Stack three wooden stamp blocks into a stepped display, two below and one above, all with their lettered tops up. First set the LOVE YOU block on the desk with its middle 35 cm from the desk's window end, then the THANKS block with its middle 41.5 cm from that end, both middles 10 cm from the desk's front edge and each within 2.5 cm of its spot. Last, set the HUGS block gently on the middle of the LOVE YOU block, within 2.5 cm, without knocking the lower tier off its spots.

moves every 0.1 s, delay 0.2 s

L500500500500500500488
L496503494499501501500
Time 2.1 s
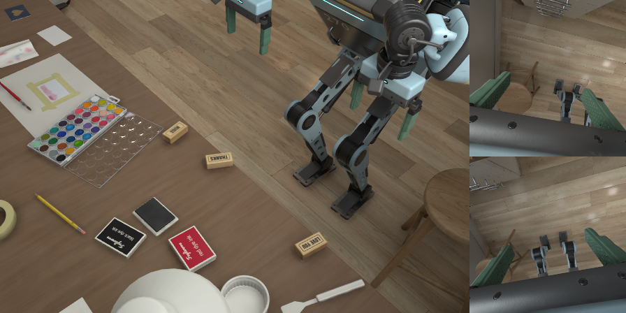C547 R507662495500600500435500576110e479623566 L572662422500600500435500576110e644633426

L489507484498502504479
L481512473497503505500
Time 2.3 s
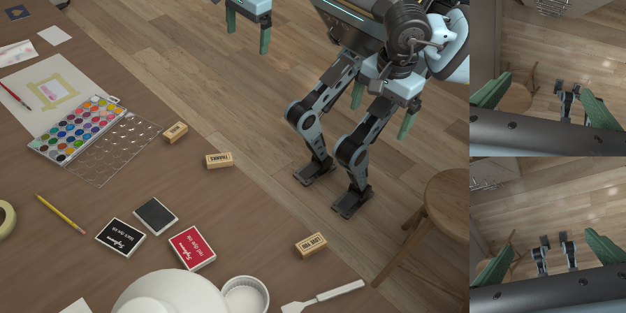C547 R507662495500600500435500576110e479623566 L572662422499600499436500577098e644633425

L475516464496503505488
L472519459496503505500e483503497
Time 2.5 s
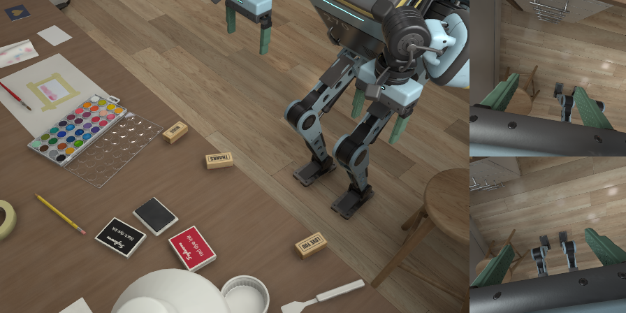C547 R507662495500600500435500576110e479623566 L568665416496600497437500578086e642634425

L471519457496503506489
L471520457496503506500
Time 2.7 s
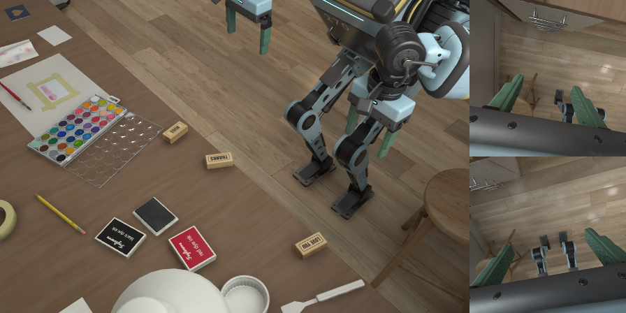C547 R507662495500600500435500576110e479623566 L562669407492600495439500579074e638635424

L471522458496503506488
L471524459496503506500
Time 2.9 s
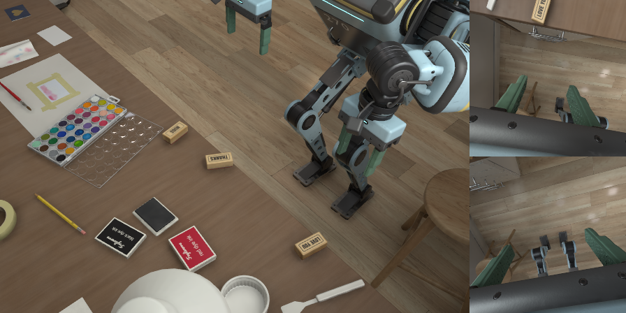C547 R507662495500600500435500576110e479623566 L556673398488599492441499581062e634637423

L472526460496503505500e474509499
L475529464495503505500e477509499
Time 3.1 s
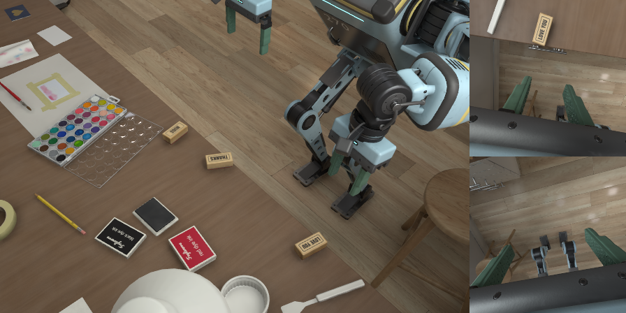C547 R507662495500600500435500576110e479623566 L550678389484598490443499582050e628639423

L479531471495502506500
L485529480496502506500
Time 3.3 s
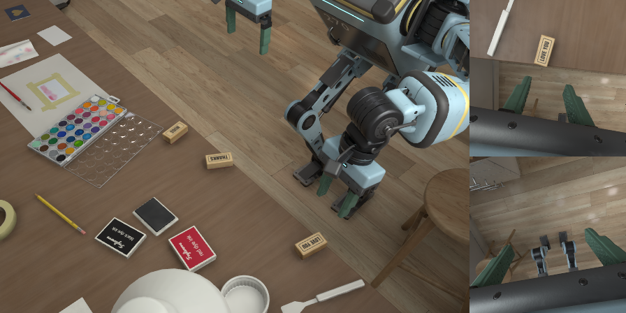C547 R507662495500600500435500576110e479623566 L544685381480597488445500584050e623641423

L491525489496503506500
L496516495497503504500
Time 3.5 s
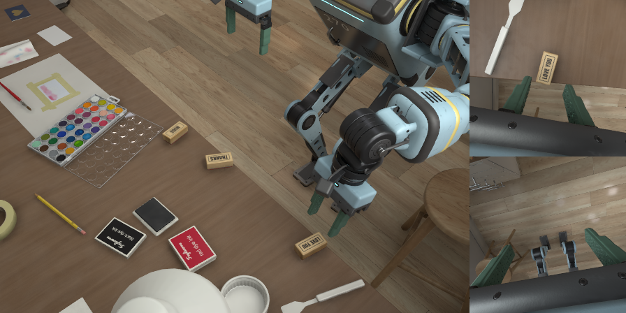C547 R507662495500600500435500576110e479623566 L541691376476596485446500584050e620644422

L499507499499501502500
L499501500
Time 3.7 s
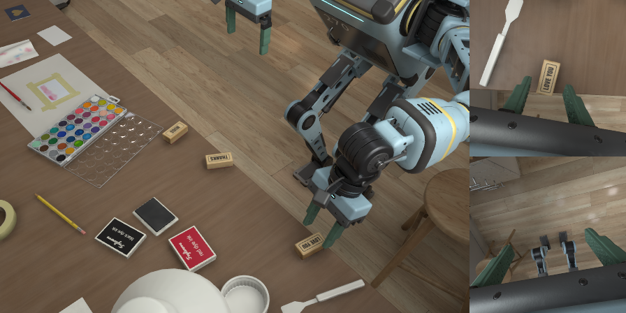C547 R507662495500600500435500576110e479623566 L540695375473595484448500586050e621647422

hold
hold
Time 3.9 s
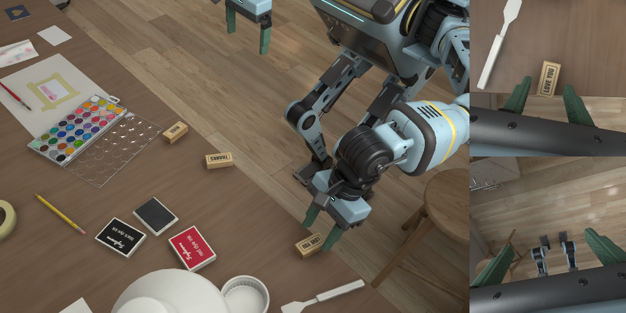C547 R507662495500600500435500576110e479623566 L540696375472595484448500586050e622647422

L499506499
L496516498
L494519498
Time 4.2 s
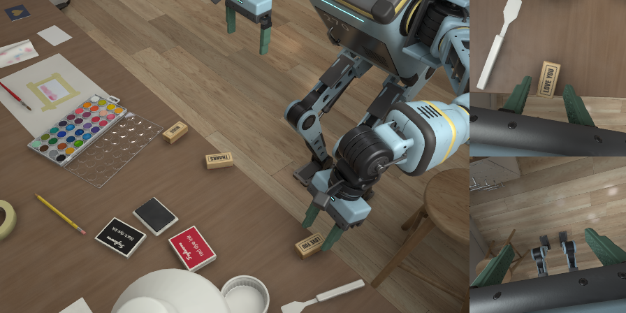C547 R507662495500600500435500576110e479623566 L540696375472595483448500586050e621647422

L495516498
L497509499
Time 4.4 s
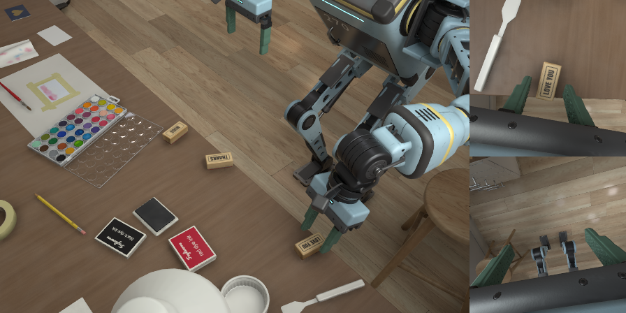C547 R507662495500600500435500576110e479623566 L539700374473595484448500586050e620649422

hold
hold
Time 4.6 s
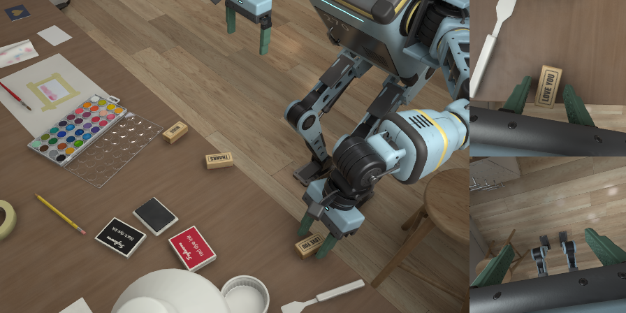C547 R507662495500600500435500576110e479623566 L538703374473595484448500586050e619651422

L500500499499500500460
L500500499499500500460
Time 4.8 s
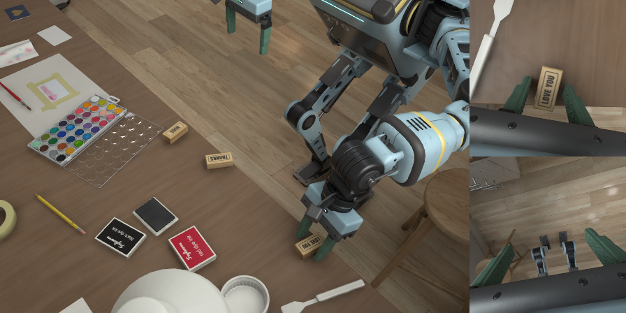C547 R507662495500600500435500576110e479623566 L538703374472595484448500586050e619651422

L500500500500500500460
L501500500500500500470
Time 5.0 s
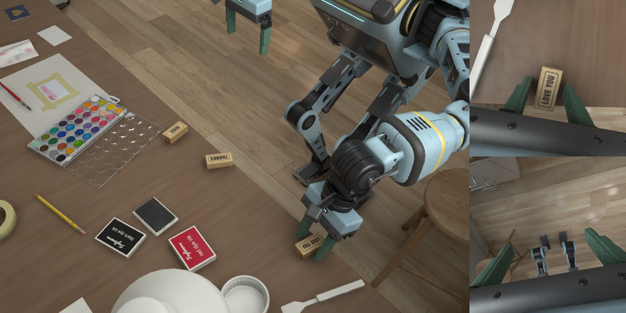C547 R507662495500600500435500576110e479623566 L538703374472595483448501586035e619651422

hold
L500500500
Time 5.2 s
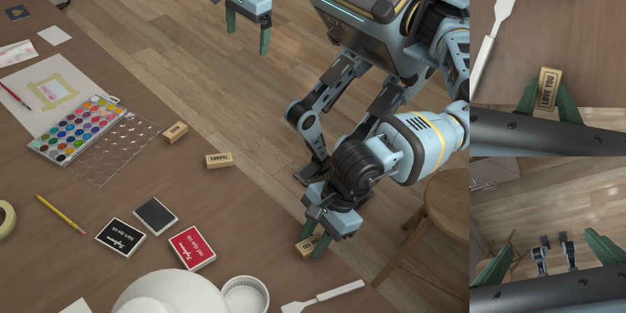C547 R507662495500600500435500576110e479623566 L538703374472595483448500586029e619651422

hold
hold
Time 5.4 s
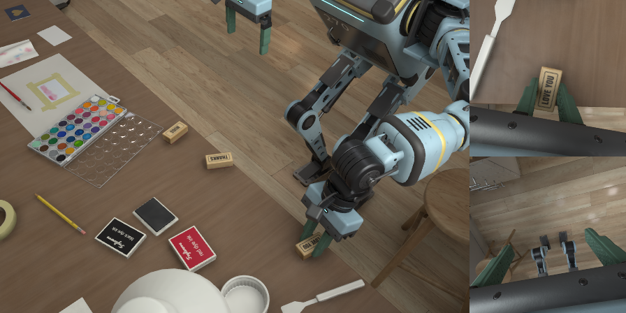C547 R507662495500600500435500576110e479623566 L538703374472595483448501586029e619651422

L500498500
L500490500
L497481501
L483479502500497500500e482489504
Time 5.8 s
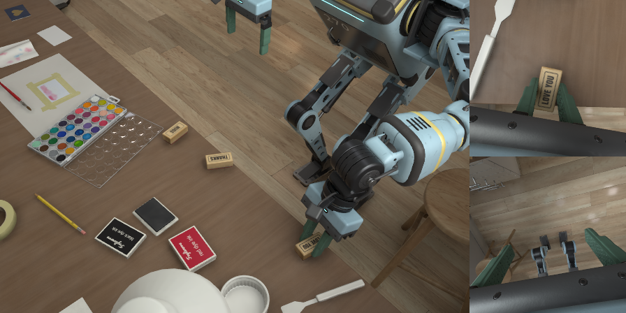C547 R507662495500600500435500576110e479623566 L538703374473595483448501586029e619650422

L468484503500494500500e467489508
L459492504500493500500e455493511
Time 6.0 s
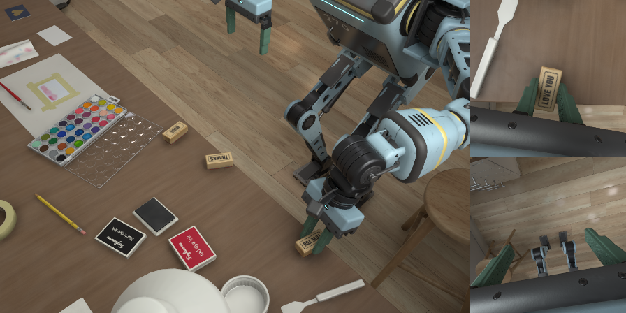C547 R507662495500600500435500576110e479623566 L537698374472595483448500585029e616648422

L458500504500493500500
L464507504500493501500
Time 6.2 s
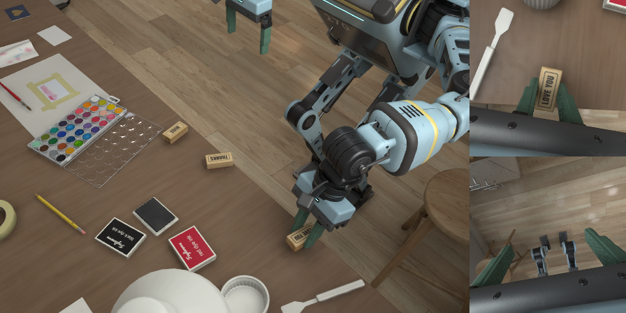C547 R507662495500600500435500576110e479623566 L528695374473595482444500583029e606646425

L471511503500494501500
L484513501500496500500
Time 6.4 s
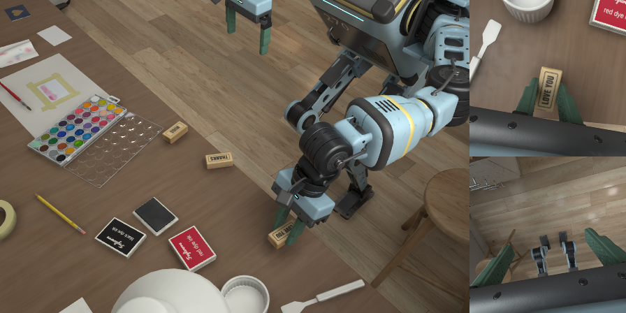C547 R507662495500600500435500576110e479623566 L520695375474595481439500580029e597647428

L494514501
L499509500
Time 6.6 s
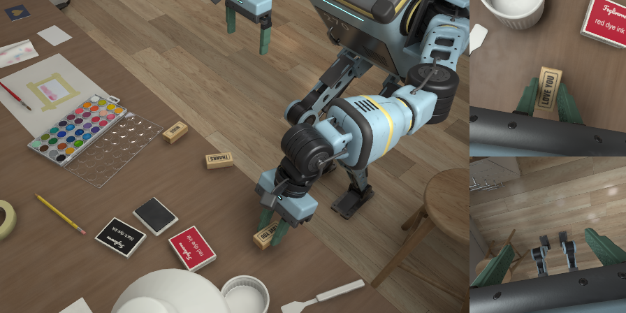C547 R507662495500600500435500576110e479623566 L514698376475595480436499577029e591649430

L500503500
hold
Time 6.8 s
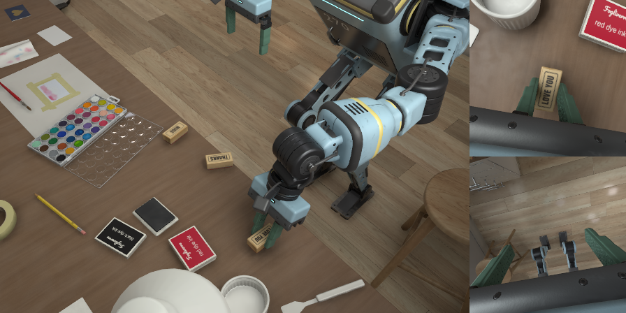C547 R507662495500600500435500576110e479623566 L513701376475595479436500576029e591650430

hold
hold
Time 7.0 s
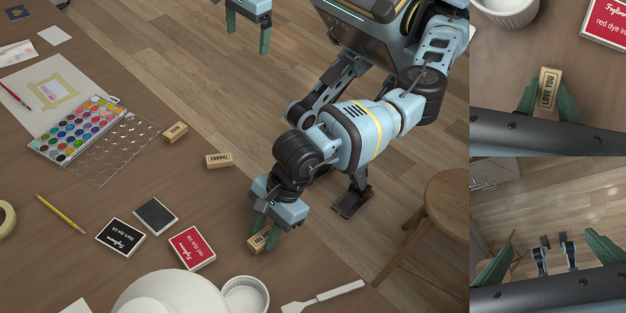C547 R507662495500600500435500576110e479623566 L513701376475595479436500577029e591650430

hold
L500501500
L500503500
L500505500
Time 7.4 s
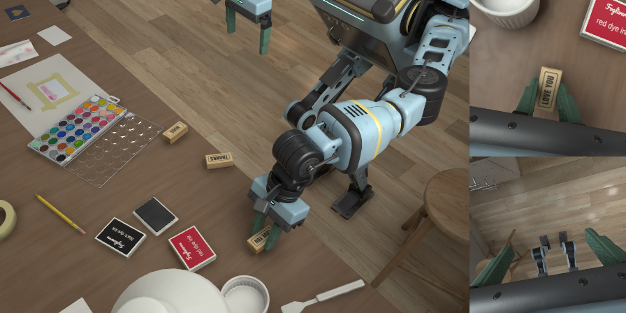C547 R507662495500600500435500576110e479623566 L513701376475595479436500577029e591650430

L500504500
L500503499
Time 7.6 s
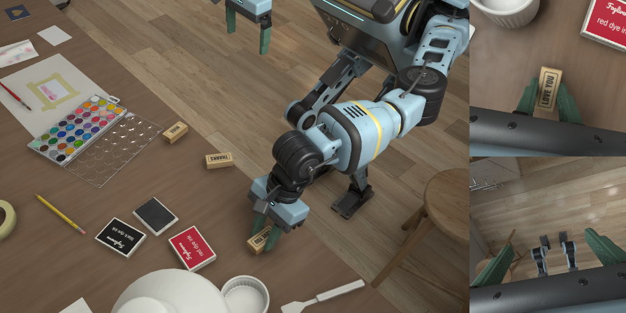C547 R507662495500600500435500576110e479623566 L513702376475595479436500577029e591651430

L500502500
L500502500500500500521
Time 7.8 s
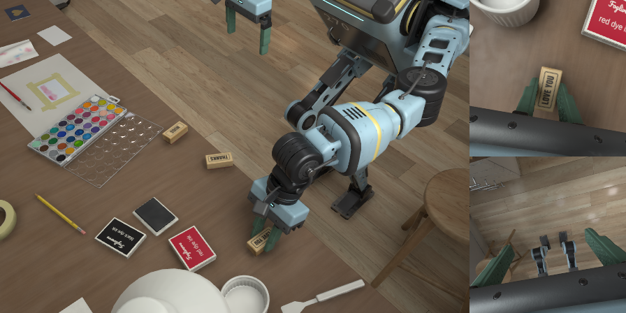C547 R507662495500600500435500576110e479623566 L514703376475595479436500577029e591651430

hold
hold
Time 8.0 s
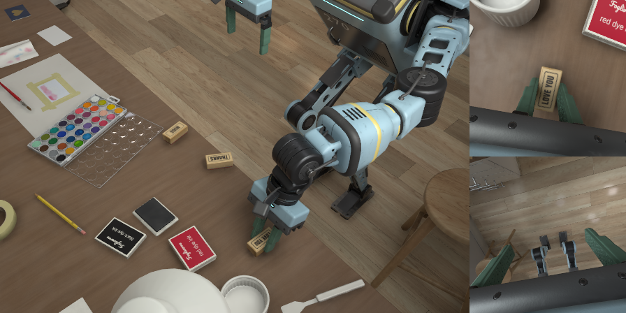C547 R507662495500600500435500576110e479623566 L514703376475595479436500577035e591651430

hold
hold
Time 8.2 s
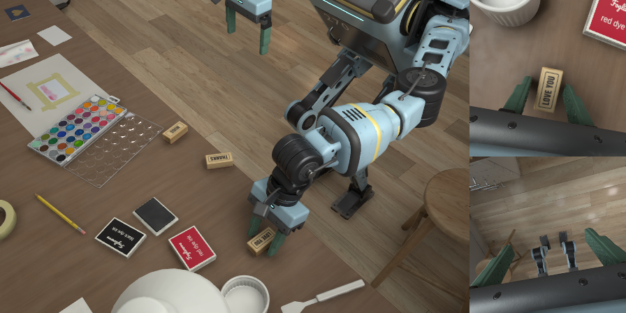C547 R507662495500600500435500576110e479623566 L514704376475595479436500576050e591651430

hold
L500490500
L500479502
L496471512500504500500
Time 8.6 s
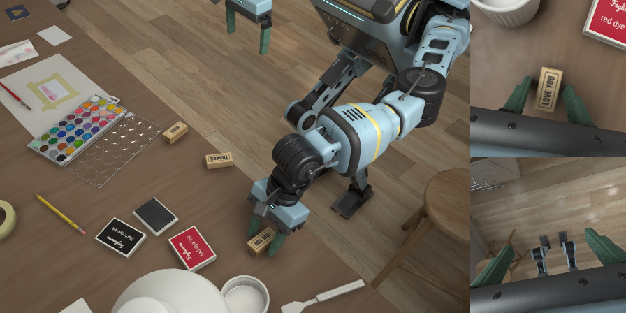C547 R507662495500600500435500576110e479623566 L514703376475595479436500577050e591651430

L491471524500508499500
L487478535501510498500e502483502
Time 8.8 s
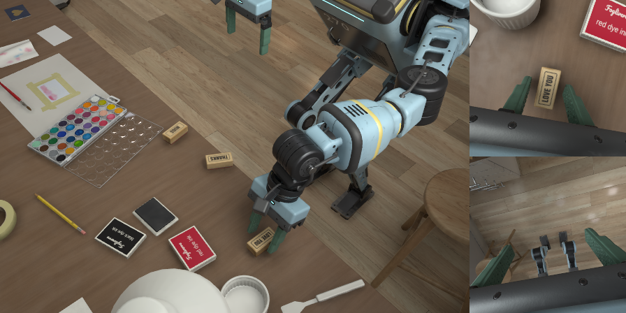C547 R507662495500600500435500576110e479623566 L513698377475595479436500577050e591648430

L485487542501510497500
L483493545501510498500
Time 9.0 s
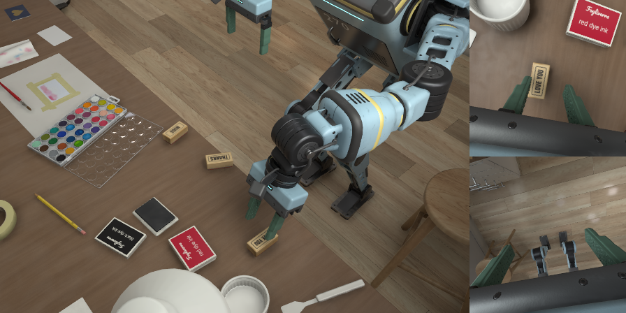C547 R507662495500600500435500576110e479623566 L511691383474595481442500581050e592644431

L482497546501510498500
L483500546501510498500
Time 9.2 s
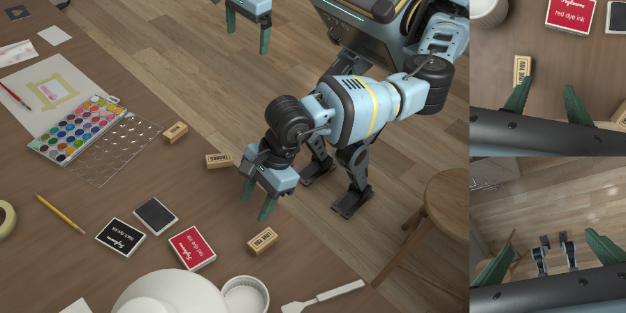C547 R507662495500600500435500576110e479623566 L507689392475595484448501585050e591642431

L483501547501510498500
L484503546501510498500e490496507
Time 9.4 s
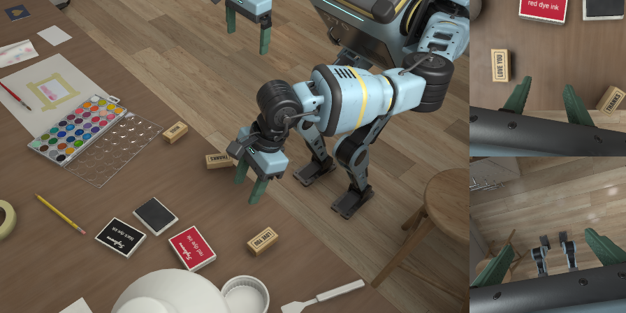C547 R507662495500600500435500576110e479623566 L503689402475596486455501589050e590642432

L484506544501510498500
L485509539501510498500
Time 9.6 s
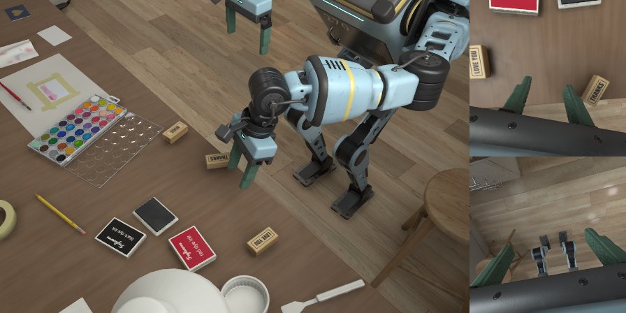C547 R507662495500600500435500576110e479623566 L499689413475596489462501592050e587641433

L488513533501510498500
L492515522501510498500
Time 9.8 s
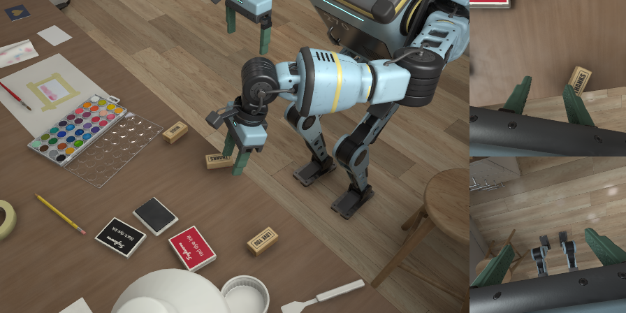C547 R507662495500600500435500576110e479623566 L496690422476597491469501595050e584642435

L495515513501509499500
L498509505501505500500
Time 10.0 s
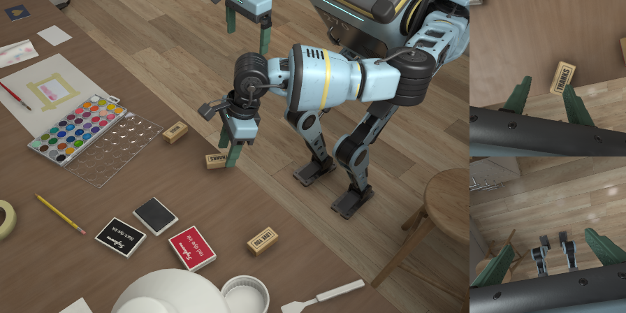C547 R507662495500600500435500576110e479623566 L493694429477597493476501597050e582644436

L500504501501502500500
hold
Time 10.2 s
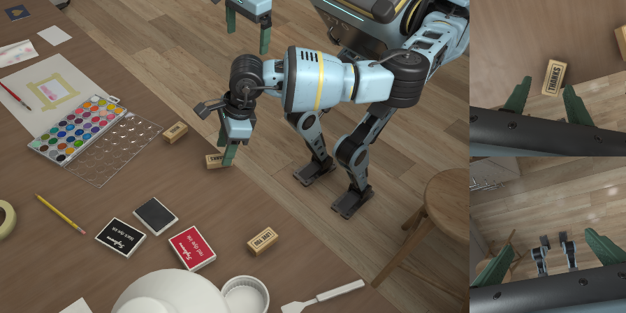C547 R507662495500600500435500576110e479623566 L493697431477597495482501598050e582645437

L500500500
hold
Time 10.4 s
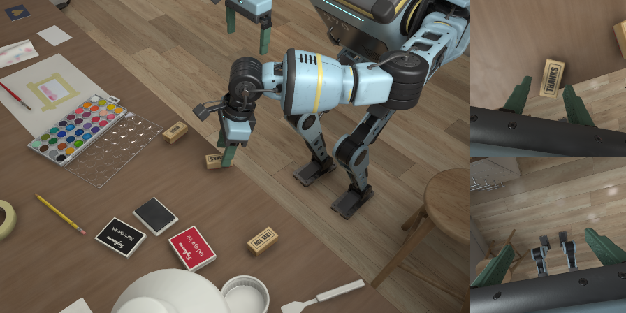C547 R507662495500600500435500576110e479623566 L493697430477597496483500599050e582645437

L496502502500499500500
L493505504500498500500
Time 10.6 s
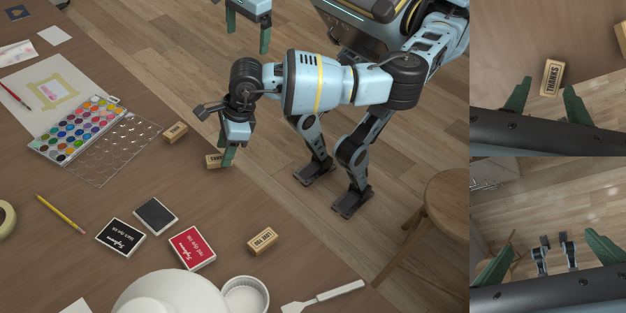C547 R507662495500600500435500576110e479623566 L493697431477597496483500599050e582645437

L494511503
L496514500
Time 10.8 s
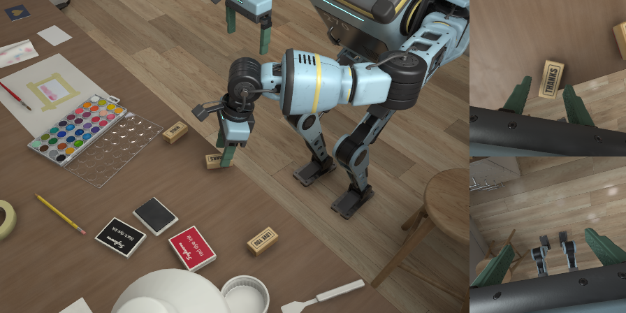C547 R507662495500600500435500576110e479623566 L491698432477597496481500598050e580646438

L497513499
L498508500
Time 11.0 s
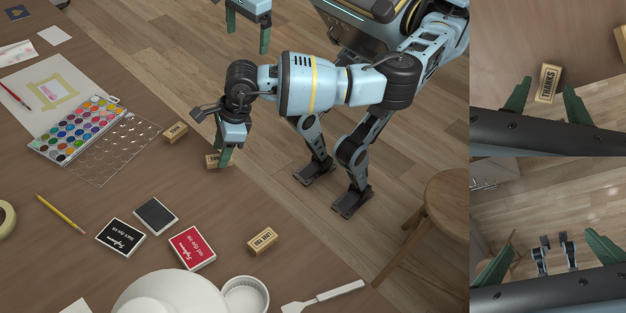C547 R507662495500600500435500576110e479623566 L490701431478597496481500598050e579647438

hold
L500501500
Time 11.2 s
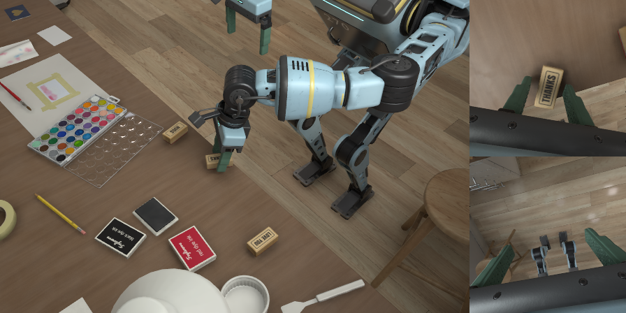C547 R507662495500600500435500576110e479623566 L490703431478597496481500598050e579649438

L500500500500500500460
L500500500500500500460e499495501
L500500500500500500460e499495501
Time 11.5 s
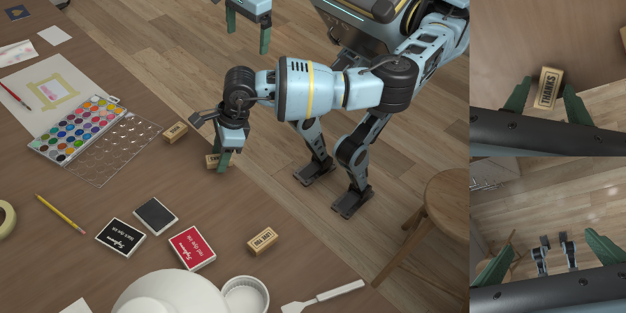C547 R507662495500600500435500576110e479623566 L490703431478597496481500598050e578649438

L500500500500500500464e500499500
hold
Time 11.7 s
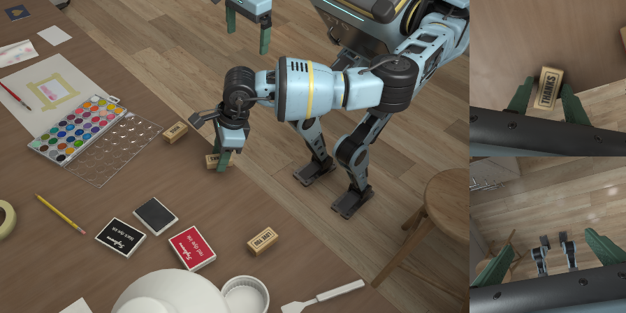C547 R507662495500600500435500576110e479623566 L489703432478597496481500598030e578647439

hold
hold
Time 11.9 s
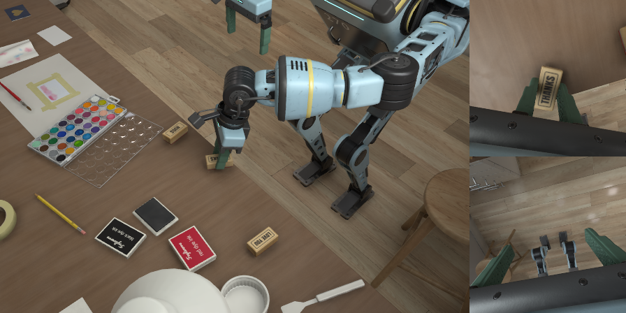C547 R507662495500600500435500576110e479623566 L490703432478597496481500598029e578648439

hold
L500490499
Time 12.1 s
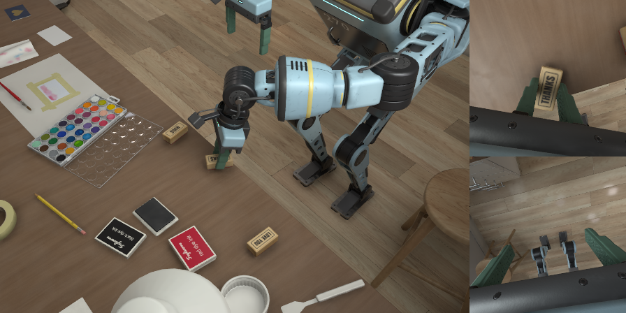C547 R507662495500600500435500576110e479623566 L490703432478597496481500598029e578648438

L501479497500499500500
L504473486500494500500
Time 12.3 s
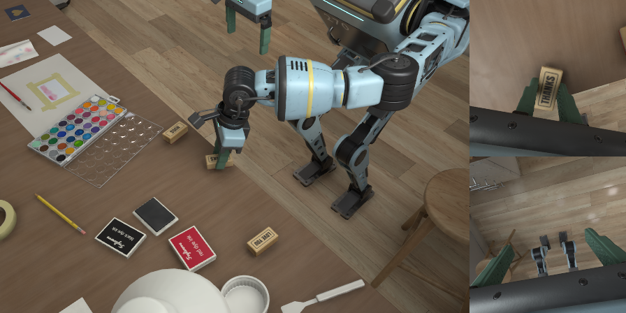C547 R507662495500600500435500576110e479623566 L490702431478597496481500598029e578647439

L509475472500489500500
L512482460500487500500
